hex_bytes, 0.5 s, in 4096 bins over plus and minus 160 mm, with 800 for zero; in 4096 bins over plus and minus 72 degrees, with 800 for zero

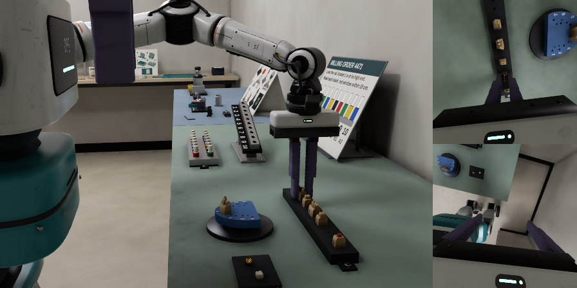R -78 14 352, 0 100 0, 17 0 -98, 128. L 170 303 838, 0 100 0, -100 0 -10, 17. Base. Camera 336, 0 23 97, 100 2 0

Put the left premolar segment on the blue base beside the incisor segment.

8008008008008008000008058066F8800800800EF2800800800
